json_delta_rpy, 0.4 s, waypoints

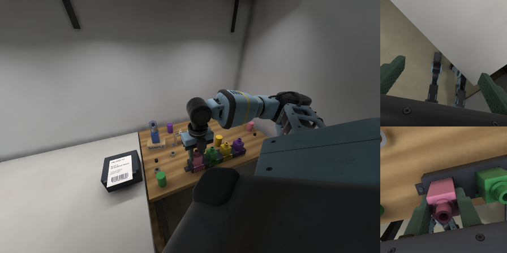R 356 -390 63, 0 0 -100, -57 -82 0, 36. L 442 134 272, 0 0 -100, 0 -100 0, 110. Head -57 34. Camera 184 -74 457, 45 -69 -57, -84 -54 0

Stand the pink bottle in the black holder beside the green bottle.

{"right": {"position": {"x": 0.1, "y": -0.3, "z": -10.6}, "grip": 0.00}, "left": {"rotation": {"roll": 0.0, "pitch": 0.0, "yaw": 0.1}}, "head": {"pan": 0.1, "tilt": 0.0}}
